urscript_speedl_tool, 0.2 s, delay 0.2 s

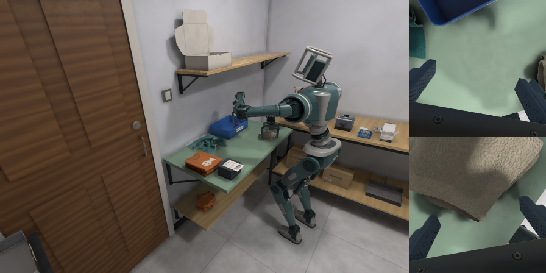R 499 772 1530, 1 100 1, 100 -1 -9, 110. L 253 625 1559, 0 100 -1, 98 0 22, 110. Base. Camera 806, -3 43 90, 100 7 0

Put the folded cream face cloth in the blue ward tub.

speedl(in_tool([0.053, 0.000, 0.034, -0.02, -0.01, -0.04]), a=5) # right
rq_move(0) # right
speedl(in_tool([0.000, 0.000, 0.000, 0.00, 0.00, 0.00]), a=5) # left
rq_move(0) # left
set_base([0.000, 0.000, 0.00])
